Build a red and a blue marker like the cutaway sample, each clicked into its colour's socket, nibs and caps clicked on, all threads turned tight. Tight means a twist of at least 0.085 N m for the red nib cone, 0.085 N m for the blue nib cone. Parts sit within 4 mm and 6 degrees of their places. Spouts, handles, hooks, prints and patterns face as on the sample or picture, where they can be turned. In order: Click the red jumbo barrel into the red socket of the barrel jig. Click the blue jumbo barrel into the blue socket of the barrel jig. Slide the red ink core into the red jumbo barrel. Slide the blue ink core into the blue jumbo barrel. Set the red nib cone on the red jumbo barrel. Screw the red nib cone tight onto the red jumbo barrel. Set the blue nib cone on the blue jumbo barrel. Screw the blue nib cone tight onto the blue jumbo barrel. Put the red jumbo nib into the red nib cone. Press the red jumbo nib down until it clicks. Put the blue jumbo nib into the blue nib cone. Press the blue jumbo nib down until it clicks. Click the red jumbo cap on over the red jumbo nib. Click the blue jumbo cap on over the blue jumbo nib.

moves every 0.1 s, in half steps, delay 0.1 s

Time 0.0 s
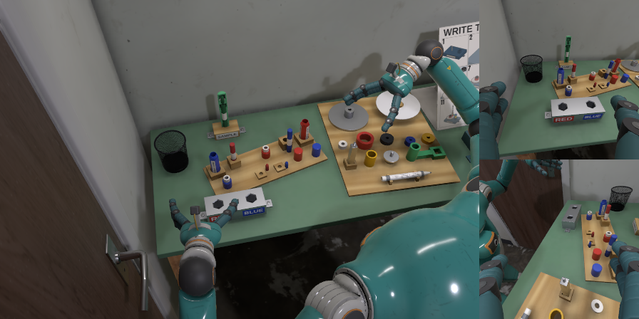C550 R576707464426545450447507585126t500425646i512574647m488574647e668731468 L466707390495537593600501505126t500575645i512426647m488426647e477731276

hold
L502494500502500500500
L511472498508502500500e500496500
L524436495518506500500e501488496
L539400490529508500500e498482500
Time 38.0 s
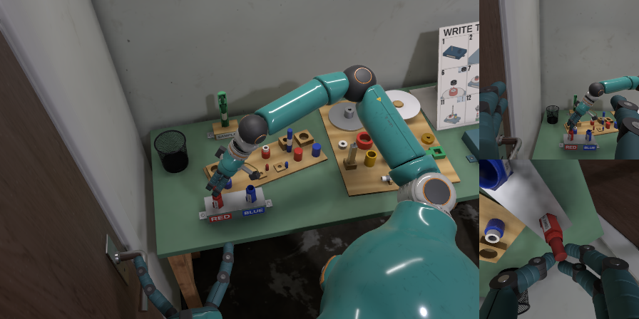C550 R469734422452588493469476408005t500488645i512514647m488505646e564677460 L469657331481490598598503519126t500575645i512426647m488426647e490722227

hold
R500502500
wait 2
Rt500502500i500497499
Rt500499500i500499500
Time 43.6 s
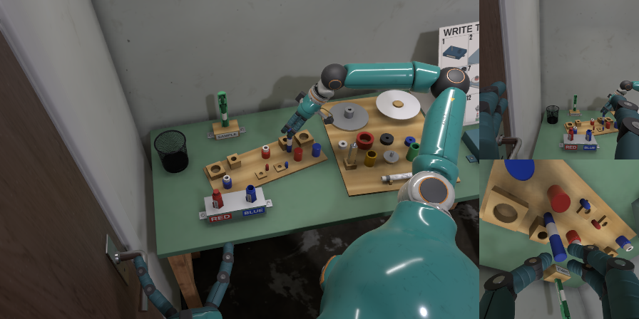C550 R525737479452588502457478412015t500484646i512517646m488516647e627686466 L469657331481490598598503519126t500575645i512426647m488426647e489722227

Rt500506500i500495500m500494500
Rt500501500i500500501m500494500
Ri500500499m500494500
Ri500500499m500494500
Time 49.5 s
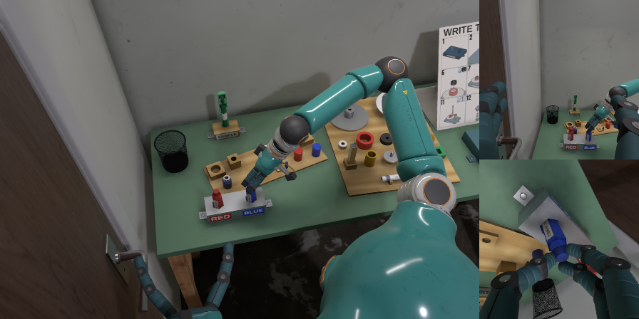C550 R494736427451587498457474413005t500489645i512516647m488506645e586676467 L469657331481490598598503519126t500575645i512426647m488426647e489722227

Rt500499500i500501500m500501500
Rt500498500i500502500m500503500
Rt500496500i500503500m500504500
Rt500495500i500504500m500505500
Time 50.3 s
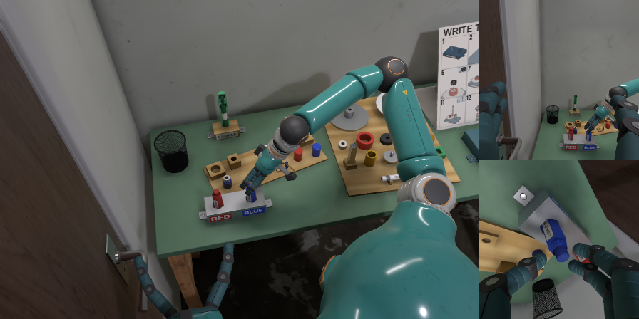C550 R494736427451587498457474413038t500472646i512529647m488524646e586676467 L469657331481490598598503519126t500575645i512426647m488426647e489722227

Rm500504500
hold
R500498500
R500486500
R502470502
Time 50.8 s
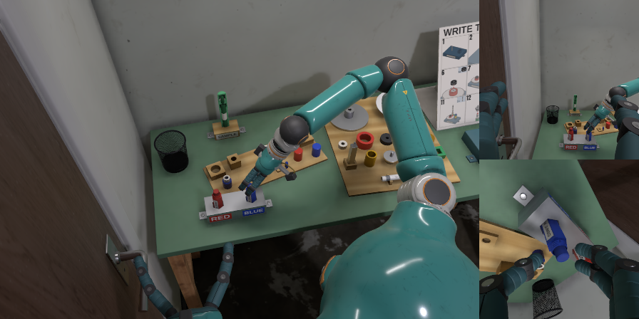C550 R494736427451587498457474413040t500471646i512528647m488528646e586676467 L469657331481490598598503519126t500575645i512426647m488426647e489722227

R505456517499502496500
R509456537498502489500
R514486562498502481500
R519522584499504475500e507510506
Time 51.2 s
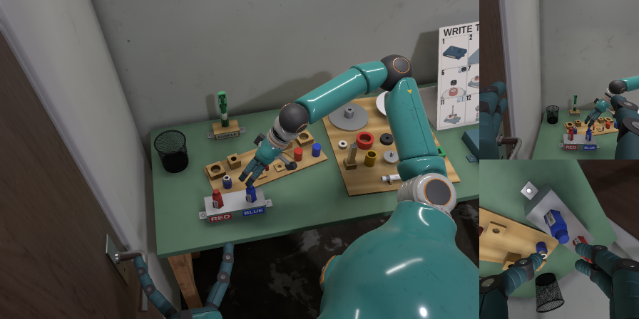C550 R495727432456590497455476414040t500471646i512528647m488528646e589675467 L469657331481490598598503519126t500575645i512426647m488426647e489722227

R521540594498506471500e503512507
R523540597498506471500
R523542597498504471500
R523540595499504473500
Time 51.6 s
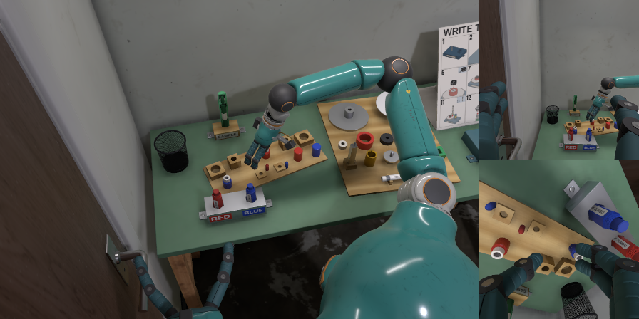C550 R501735453476597497448484416040t500471646i512528647m488528646e588679468 L469657331481490598598503519126t500575645i512426647m488426647e490722227

R520536588501506474500
R521534578501506476500e473514501
R514526558500504482500e478506497
R508514539500502490500
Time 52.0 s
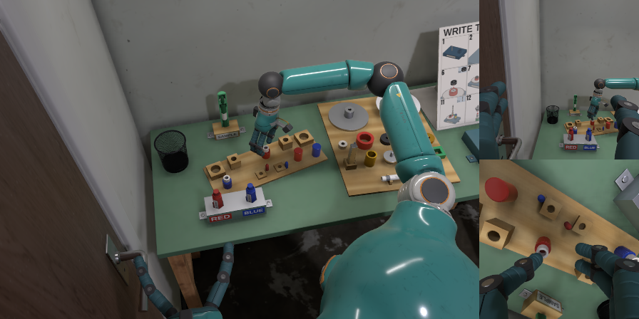C550 R505743471495600496443494418040t500471646i512528647m488528646e583682469 L469657331481490598598503519126t500575645i512426647m488426647e489722227

R503506517
R501504504502500498500
hold
hold
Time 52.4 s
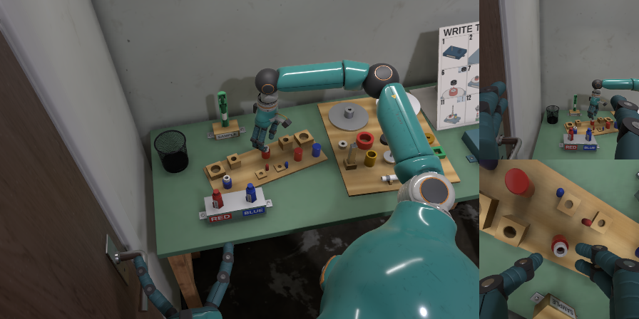C550 R506745474498600497442496418040t500471646i512528647m488528646e582683469 L469657331481490598598503519126t500575645i512426647m488426647e489722227

R500512500
R498526500
R498538500
R500544498
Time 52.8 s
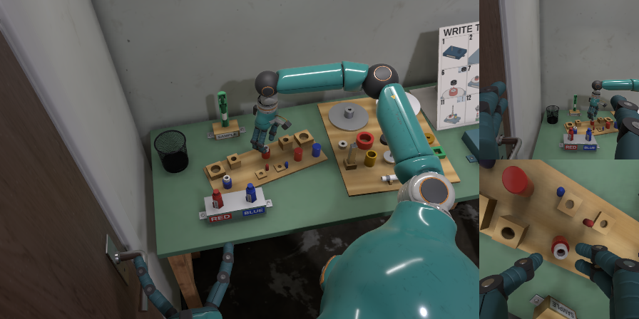C550 R506748474498600497442496418040t500471646i512528647m488528646e582685469 L469657331481490598598503519126t500575645i512426647m488426647e489722227

R500540498
R500530500
R500516500
hold
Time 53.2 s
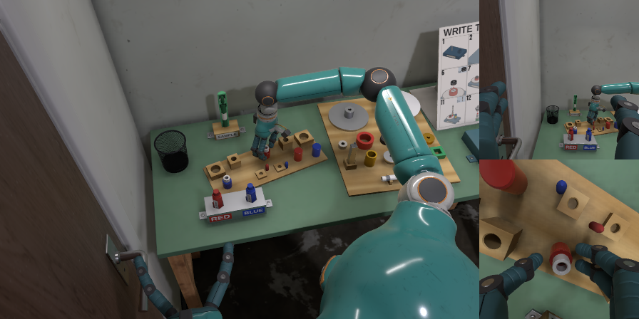C550 R506756474498600497442496418040t500471646i512528647m488528646e581688470 L469657331481490598598503519126t500575645i512426647m488426647e489722227

hold
hold
Rt500506500i500495500m500496500
hold
Ri500495500m500496500
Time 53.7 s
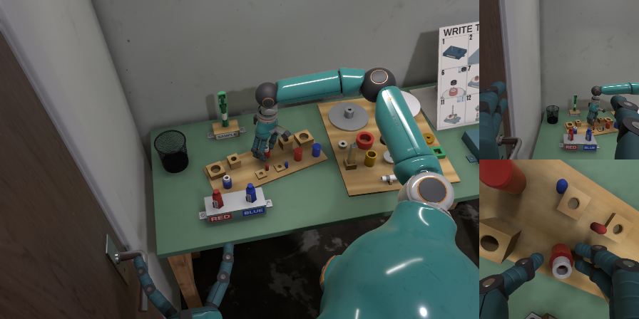C550 R506756474498600497442496418034t500475646i512525647m488525646e582688470 L469657331481490598598503519126t500575645i512426647m488426647e489722227

Rt500506500i500495500m500496500
Rt500505500i500495500m500496500
Rt500506500i500495500m500496500
Rt500506500i500495500m500496500
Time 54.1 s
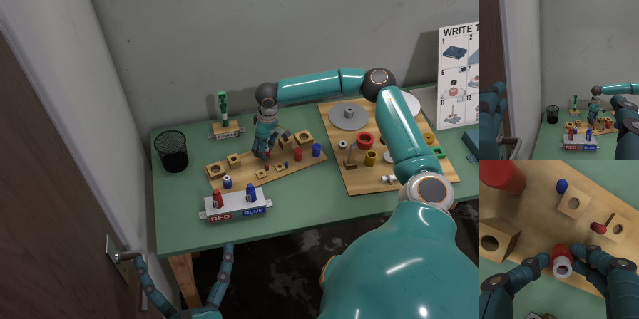C550 R506756474498600497442496418023t500481646i512520647m488521646e582688470 L469657331481490598598503519126t500575645i512426647m488426647e489722227

Rt500501500i500498500m500496500
Rt500503499i500497499m500498500
Rt500507497i500495498m500496499
Rt500510496i500493497m500494498
hold
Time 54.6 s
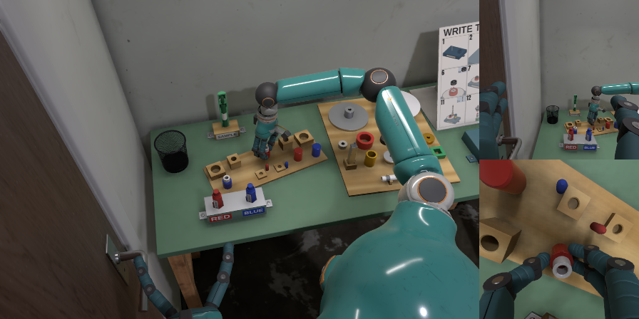C550 R506756474498600497442496418021t500481646i512519647m488520647e582688470 L469657331481490598598503519126t500575645i512426647m488426647e489722227

R500496500t500510497i500493498m500493498
R500488500
R500476500
R500464500
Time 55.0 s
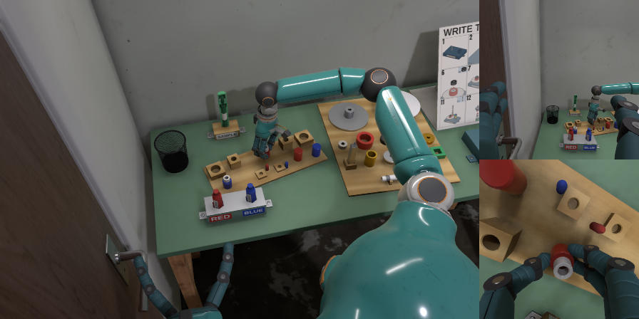C550 R506754474498600497442496418020t500482646i512519647m488520647e582687470 L469657331481490598598503519126t500575645i512426647m488426647e489722227

R500462502
R500468502e497480493
R500478500e497486495
hold
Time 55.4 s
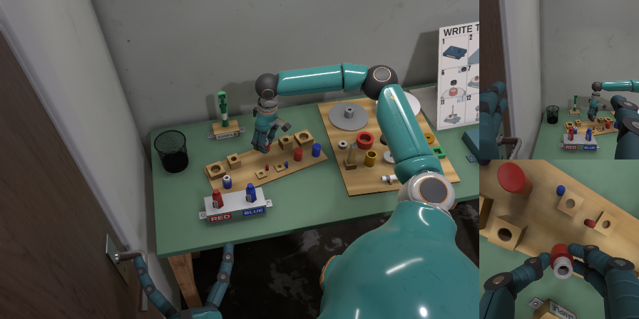C550 R506747474498600497442496418020t500482646i512519647m488520647e582683469 L469657331481490598598503519126t500575645i512426647m488426647e490722227

R500500500
hold
hold
R494496491500488500500
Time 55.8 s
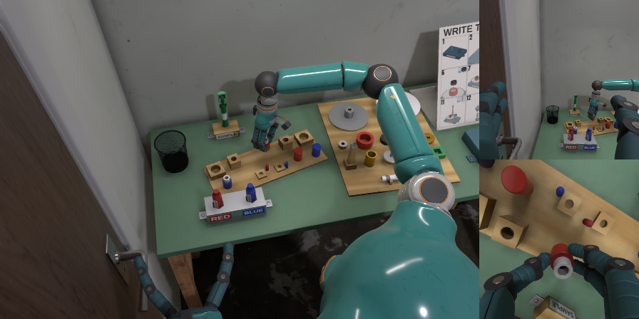C550 R506746474498600497442496418020t500482646i512519647m488520647e582684469 L469657331481490598598503519126t500575645i512426647m488426647e489722227

R484492478500474498500
R471486461500456498500
R462478447502438500500
R456474438502428500500e453486480
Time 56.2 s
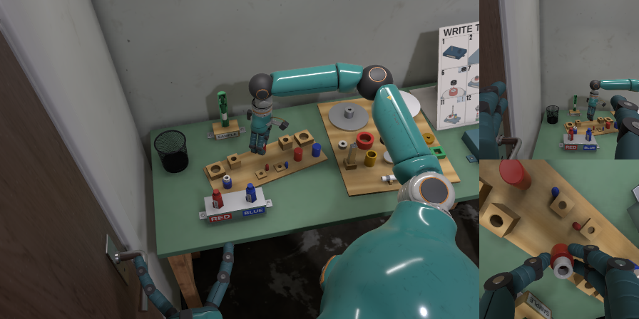C550 R500743466499600497471497404020t500482646i512519647m488520647e576683467 L469657331481490598598503519126t500575645i512426647m488426647e489722227

R453474433502422500500
R451474431502420500500
R451474431500420500500
R449472430500418500500e442490465
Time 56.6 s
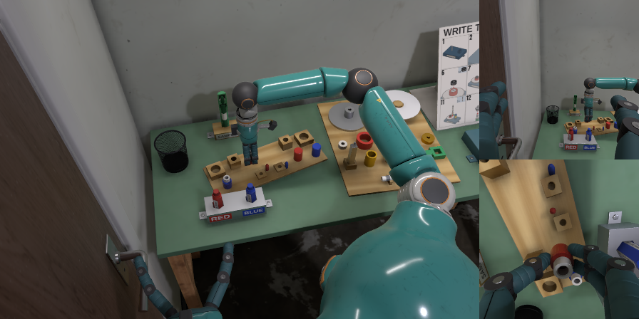C550 R490737451501600498530498405020t500482646i512519647m488520647e564682462 L469657331481490598598503519126t500575645i512426647m488426647e490722227

R451472432500418500500
R451472431500418500500
R451474432500420500500
R451474432500420500500e439494448
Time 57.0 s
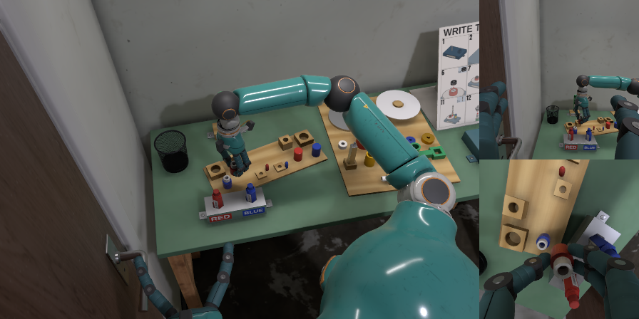C550 R479731436502600499580498440020t500482646i512519647m488520647e551681453 L469657331481490598598503519126t500575645i512426647m488426647e490722227

R453474433498420500500
R454476435498422500500
R461482443498430500500
R475500464498450500500
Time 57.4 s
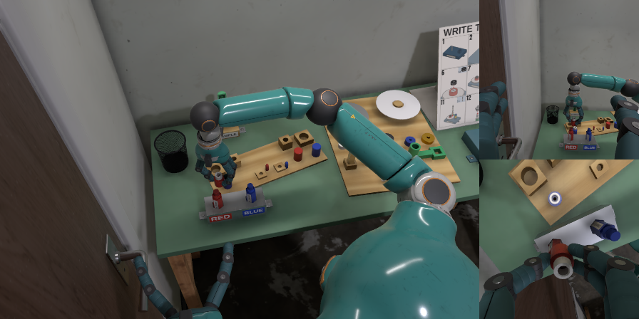C550 R470726422504600499600496493020t500482646i512519647m488520647e539681441 L469657331481490598598503519126t500575645i512426647m488426647e489722227

R490518488500474502500
R498518500500490502500
hold
hold
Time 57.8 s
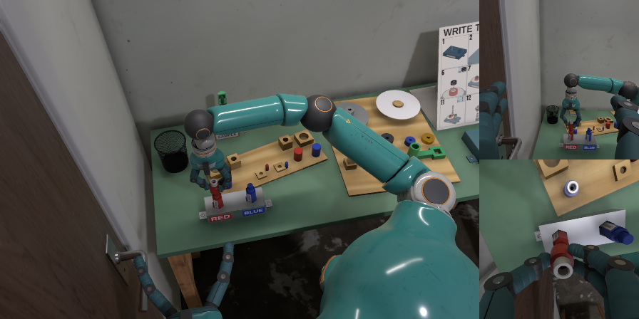C550 R468729421504600499600496506020t500482646i512519647m488520647e538683440 L469657331481490598598503519126t500575645i512426647m488426647e489722227

hold
R504506501498500498500t500509497m500492497
R506514501499500496500e500500500
R502520500
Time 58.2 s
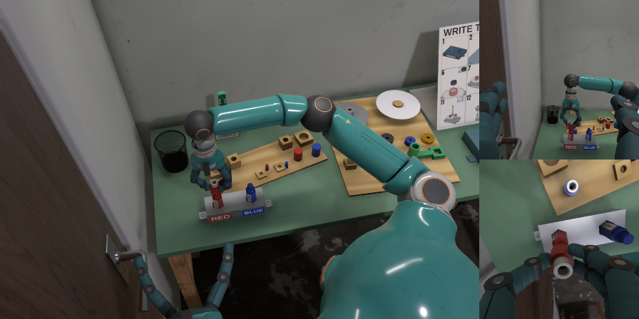C550 R469730421505600499600495506020t500482646i512519647m488520646e538683440 L469657331481490598598503519126t500575645i512426647m488426647e490722227

R500522500
R500522500
R500514502
hold
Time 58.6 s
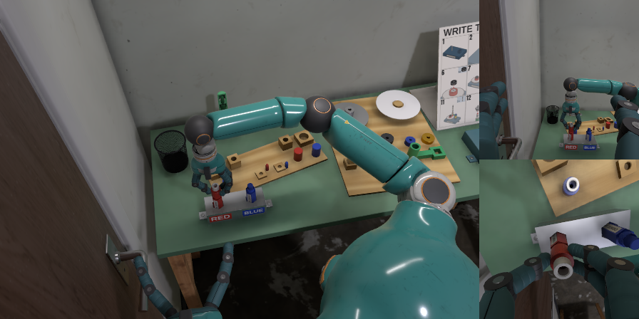C550 R469734421505600499600495506020t500482646i512519647m488520646e538685441 L469657331481490598598503519126t500575645i512426647m488426647e490722227

hold
hold
R502506502498546498500t500512495i500491497m500490497
R502506502498592498500t500513495i500490497e505494505
R502506502500608498500m500489497
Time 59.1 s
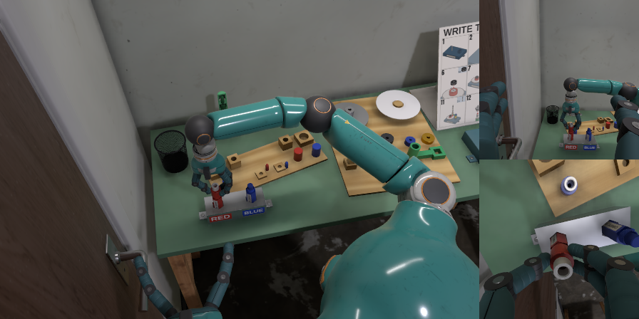C550 R469734421505600497598494483020t500483645i512518646m488520646e538684442 L469657331481490598598503519126t500575645i512426647m488426647e490722227

R504504503500608498500e512488509 Le500500500
R504504503498610500500
R504504503498610500500e516486512
R504504501500610498500
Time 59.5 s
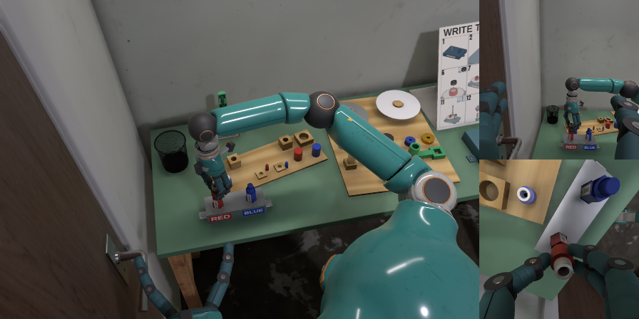C550 R469734421501600494555494417019t500483645i512518646m488520646e541681444 L469657331481490598598503519126t500575645i512426647m488426647e490722227

R504504501500610498500e515482505
R504504499498610500500
R504504499498610500500e514476501
R502502498498608498500
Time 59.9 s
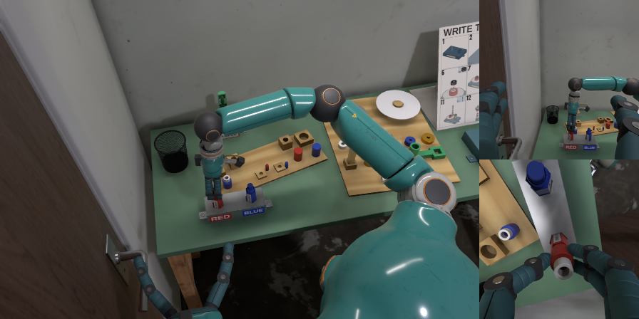C550 R470734421497600495477494403019t500483645i512518646m488520646e545677445 L469657331481490598598503519126t500575645i512426647m488426647e489722227

R503502496500610498500
R503502496500610500500e508472489
R503502496500610500500
R501502496498608500500e502472480
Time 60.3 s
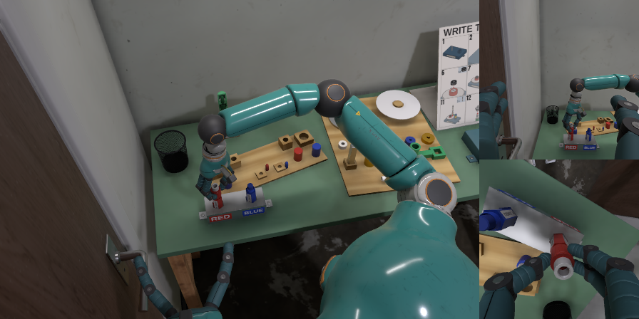C550 R471734421494600499413494451019t500483645i512518646m488520646e546671442 L469657331481490598598503519126t500575645i512426647m488426647e489722227

R499502496498608500500
R499502496498608500500
R498502498500610500500e494478472
R498502498500610498500
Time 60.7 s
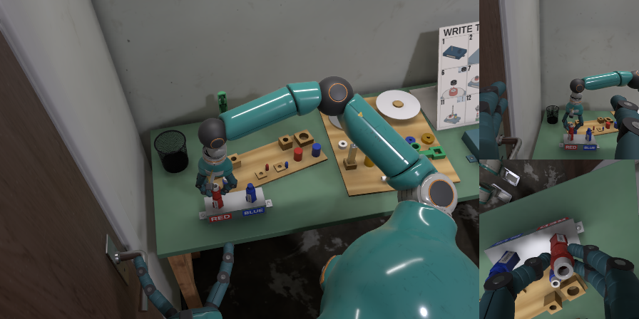C550 R471735420495600503405494530019t500483645i512518646m488520646e545666437 L469657331481490598598503519126t500575645i512426647m488426647e489722227

R496502497498608498500e489484467
R496502497498608500500
R496502499500608500500e488498481
R496502499500610500500
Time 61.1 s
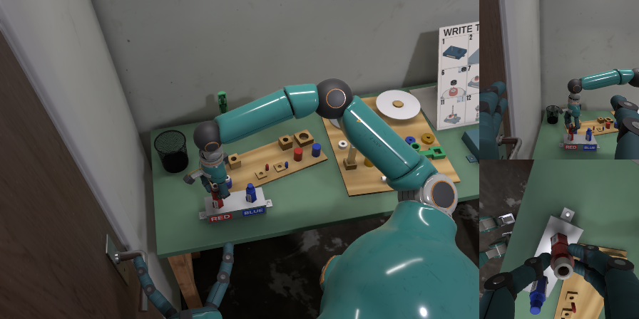C550 R470735420499600506457494590019t500483645i512518646m488520646e543664431 L469657331481490598598503519126t500575645i512426647m488426647e489722227

R496502499498610500500e487510493
R498502502498608500500e487516501
R498502502500608498500
R498502502500608498500
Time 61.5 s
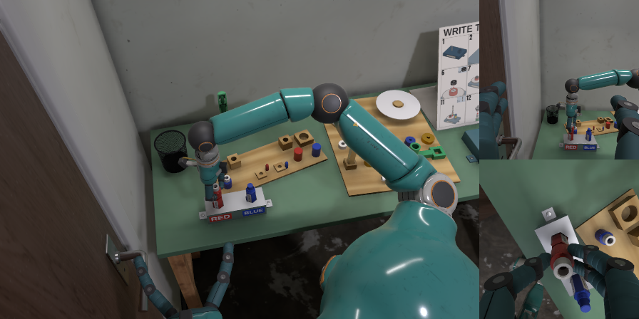C550 R469735420503600504536495593019t500483645i512518646m488520646e540666430 L469657331481490598598503519126t500575645i512426647m488426647e489722227

R498500502500602500500
R498500502500564500500
R500500500500522500500
R500502500
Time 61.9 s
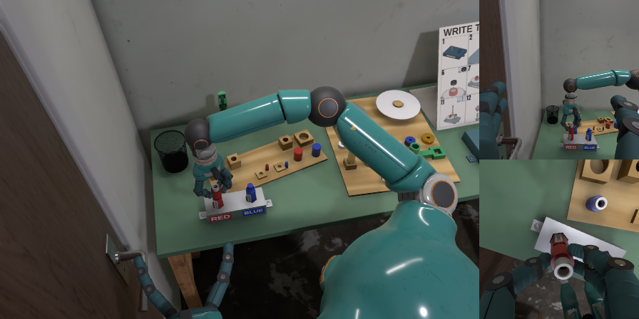C550 R469735420506600502582494557019t500483645i512518646m488520646e539666428 L469657331481490598598503519126t500575645i512426647m488426647e489722227

hold
Rt500509497i500493498m500491497
Rt500503499i500498499m500497499
Rt500499500i500501500m500501500
Rt500498500i500502500m500502500
Rt500497500i500503500m500503500
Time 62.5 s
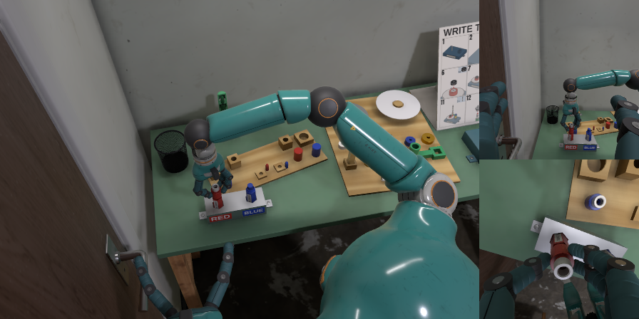C550 R469735420506600502582494557023t500481646i512520647m488522647e539666428 L469657331481490598598503519126t500575645i512426647m488426647e489722227

Rt500496500i500504500m500504500
R500500500t500493500i500507500m500506500
Rm500504500
Ri500502500m500501500
Rm500499500
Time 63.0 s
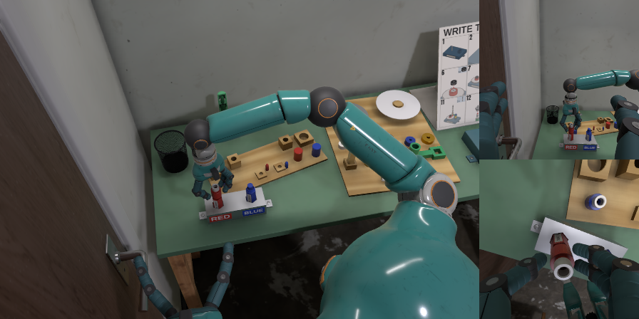C550 R469735420506600502582494557035t500474646i512526647m488527647e539666428 L469657331481490598598503519126t500575645i512426647m488426647e489722227

hold
R500498500499500506500
R502496500498492510500
R504496499496454507500
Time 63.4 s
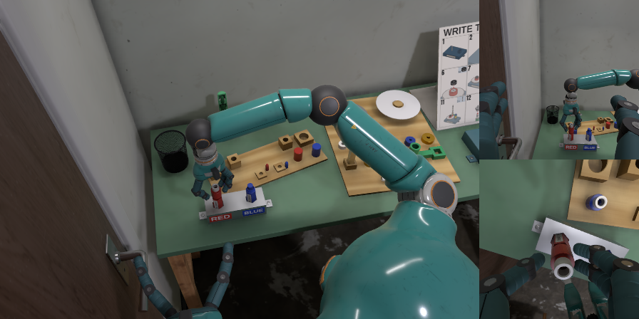C550 R469734420502600502581498559035t500473646i512525647m488526647e541665430 L469657331481490598598503519126t500575645i512426647m488426647e489722227

R502498498499414504500e508506520
R500500500500396502500
R502500498500392500500e502514519
R504502501500392500500
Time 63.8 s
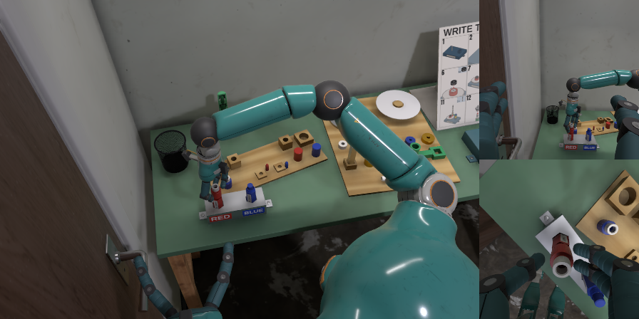C550 R470734420500600501522499598035t500473646i512525647m488526647e543667435 L469657331481490598598503519126t500575645i512426647m488426647e489722227

R502500500500390500500
R502502500502390500500e501518516
R502500500502392502500
R502500500500392500500e501514513
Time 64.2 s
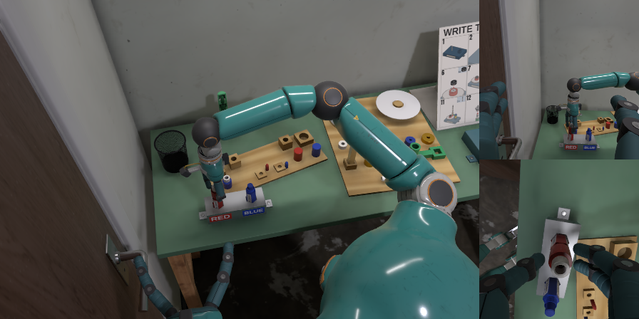C550 R470734420499600501443499582035t500473646i512525647m488526647e543671439 L469657331481490598598503519126t500575645i512426647m488426647e489722227

R502500502500390500500
R500500502500390500500
R502500502500392500500e498518512
R500500502500392500500
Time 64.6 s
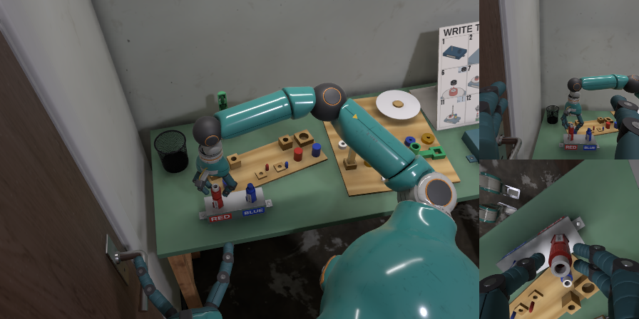C550 R470734420499600499401499515035t500473646i512525647m488526647e543675442 L469657331481490598598503519126t500575645i512426647m488426647e489722227

R500500502502390500500e500516508
R500504502502390500500
R500500502500390500500e497516505
R498500502500392500500
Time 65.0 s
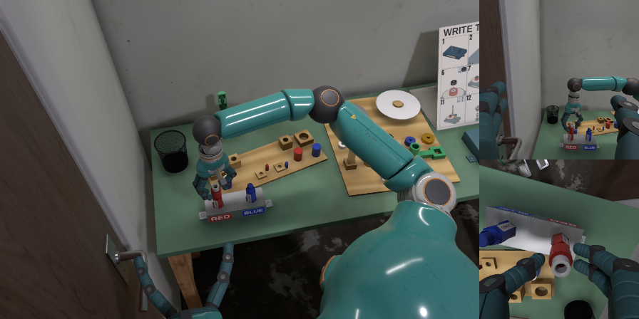C550 R470734421500600499423499437035t500473646i512525647m488526647e542679443 L469657331481490598598503519126t500575645i512426647m488426647e489722227

R498500502500392500500e496512501
R498500502500390502500
R498500500500390502500
R498502500502390500500e492512498
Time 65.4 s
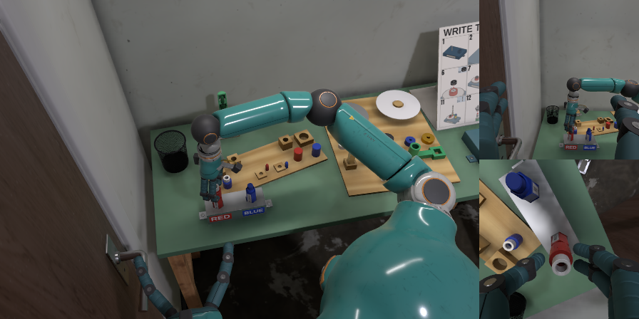C550 R470734421500600499493499400035t500473646i512525647m488526647e541683444 L469657331481490598598503519126t500575645i512426647m488426647e489722227

R498500500502390500500
R498500500502390500500
R498500500500392500500e496510499
R498500500500390500500
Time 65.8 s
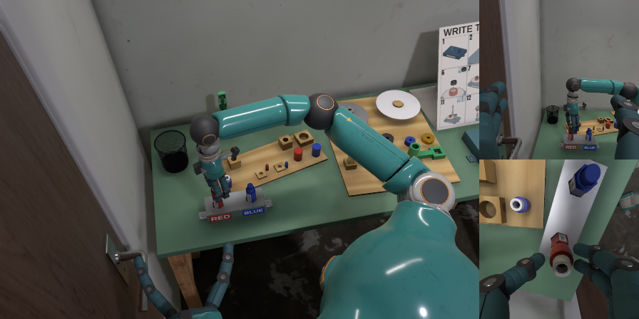C550 R469734421501600500569499427035t500473646i512525647m488526647e540685444 L469657331481490598598503519126t500575645i512426647m488426647e489722227

R498500498500390502500
R501502496500390502500e496506501
R500500498502398500500
R500500498502436500500
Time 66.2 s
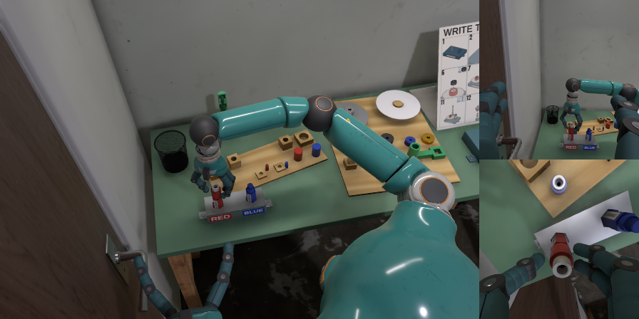C550 R469734420501600501600499499035t500473646i512525647m488526647e539687444 L469657331481490598598503519126t500575645i512426647m488426647e489722227

R500502500
hold
hold
Rt500505500i500496500m500496500
Ri500495500m500495500
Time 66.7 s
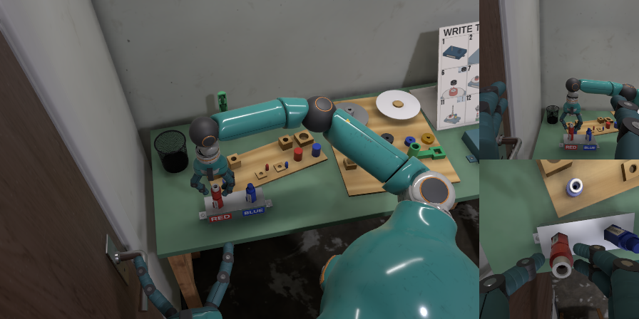C550 R469734420501600501600499509035t500473646i512525647m488526647e539687444 L469657331481490598598503519126t500575645i512426647m488426647e489722227

Rt500505500i500495500m500495500
Rt500505500i500495500m500495500
Rt500505500i500495500m500495500
Rt500505500i500495500m500495500
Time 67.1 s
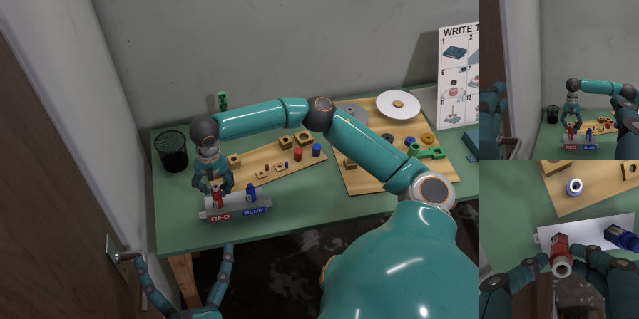C550 R469734420501600501600499509024t500480646i512520647m488521647e539687444 L469657331481490598598503519126t500575645i512426647m488426647e489722227

Rt500503499i500498499m500498499
Rt500509496i500494497m500493497
Rt500515494i500489496m500489496
Rt500516493i500488496m500488496
R500500500500506500500i500488496m500487496
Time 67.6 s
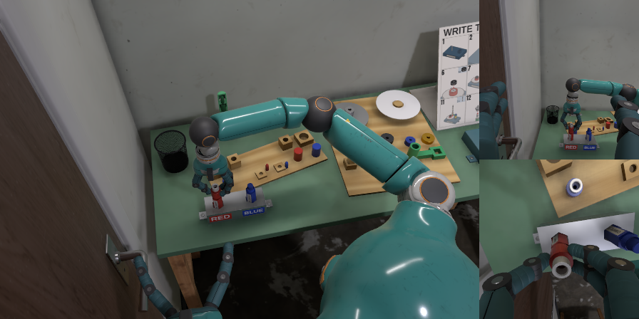C550 R469734420501600501600499509020t500482645i512518646m488519646e539687444 L469657331481490598598503519126t500575645i512426647m488426647e489722227

R500500500500542500500
R500500500500584500500t500513495i500490497m500489497e500490498
R500500502498602500500t500510496i500492498m500491497
R502500502498604500500t500511496m500490497
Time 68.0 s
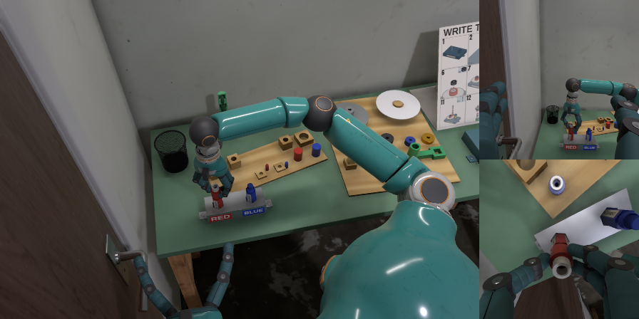C550 R469734421501600500591499458019t500482645i512518646m488519646e539686444 L469657331481490598598503519126t500575645i512426647m488426647e489722227

R502500502500604500500t500513495i500490497m500489496e504488501
R502500500500606500500t500515494i500489496m500488496
R502500500500606500500i500488496m500487496e504486499 Le502498498
R502500500498606498500
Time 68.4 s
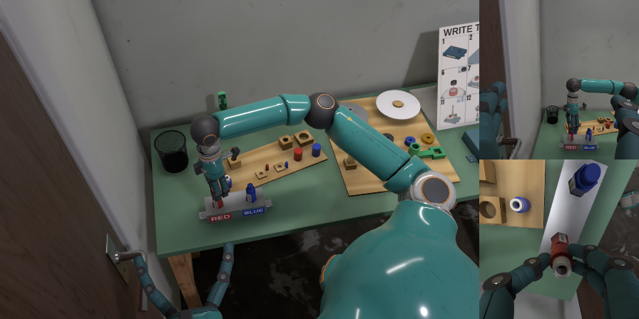C550 R469734421500600499534499406019t500482645i512518646m488519646e540684444 L469657331481490598598503519126t500575645i512426647m488426647e490722227

R502500500498604498500
R502500500500604500500e506484499
R502500500500606500500
R502500498500606500500e509482498
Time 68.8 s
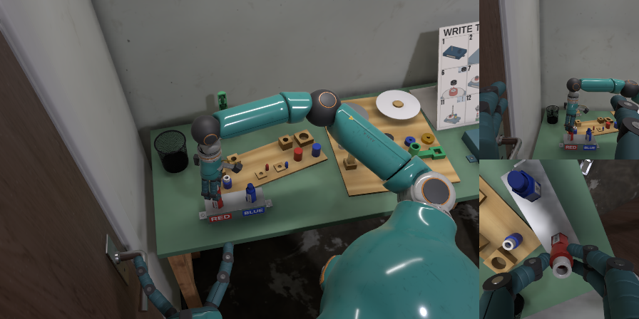C550 R470734421500600499457499410019t500482645i512518646m488519647e541681444 L469657331481490598598503519126t500575645i512426647m488426647e490722227

R502500498500606500500
R500500498498604500500
R500500498498604500500e506480493
R500500498498606500500
